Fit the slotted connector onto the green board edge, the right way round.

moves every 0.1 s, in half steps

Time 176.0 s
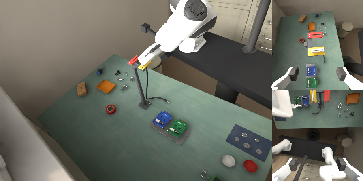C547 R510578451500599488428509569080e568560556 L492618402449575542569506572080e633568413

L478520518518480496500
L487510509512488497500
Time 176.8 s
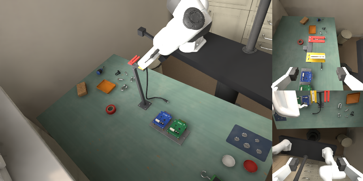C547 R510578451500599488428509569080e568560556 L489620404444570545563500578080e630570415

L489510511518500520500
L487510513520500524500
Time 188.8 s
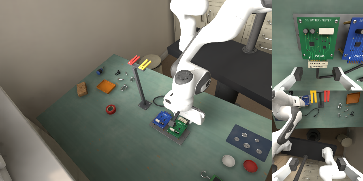C547 R510578451500599488428509569080e568560556 L519695367496600495425500566062e610589426

L509442509478500520500
L511444513476500520500e550472540
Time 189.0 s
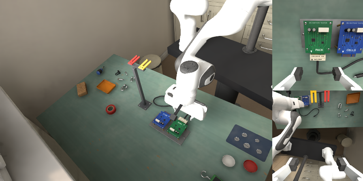C547 R510578451500599488428509569080e568560556 L520688368488598487425500566062e615585429

L513446515476500520500e550480546
L514448521476500520500
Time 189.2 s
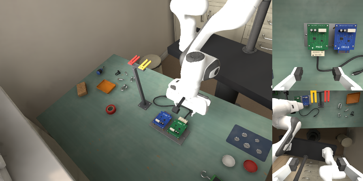C547 R510578451500599488428509569080e568560556 L521682370480596478425500566062e621582434

L518448518476500518500
L518454520478500518500
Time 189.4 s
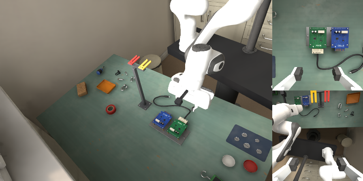C547 R510578451500599488428509569080e568560556 L523676372473591470425500566062e627580438

L516462519481500516500
L511474513485500509500
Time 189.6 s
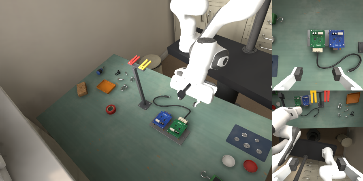C547 R510578451500599488428509569080e568560556 L525672374467587463425499566062e632580442

L505488508492500505500
hold
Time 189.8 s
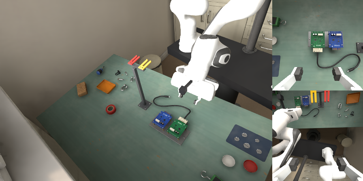C547 R510578451500599488428509569080e568560556 L526670375465585461425500566062e634580445

hold
hold
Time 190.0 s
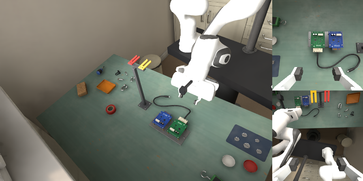C547 R510578451500599488428509569080e568560556 L526670375465585461425500566062e634580445

hold
hold
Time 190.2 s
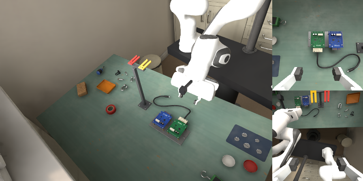C547 R510578451500599488428509569080e568560556 L526670375466585461425500566062e633580445

hold
hold
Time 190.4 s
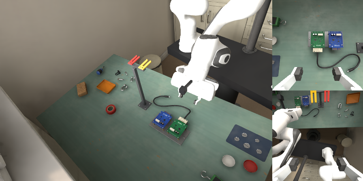C547 R510578451500599488428509569080e568560556 L526670375466585461425500566062e634580445

hold
hold
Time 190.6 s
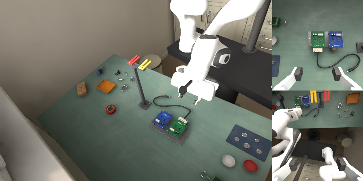C547 R510578451500599488428509569080e568560556 L526670375466585461425500566062e633580445

hold
hold
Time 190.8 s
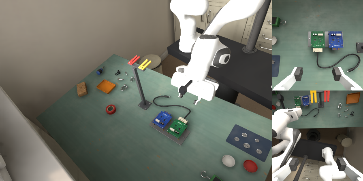C547 R510578451500599488428509569080e568560556 L526670375466585461425500566062e633580445

done
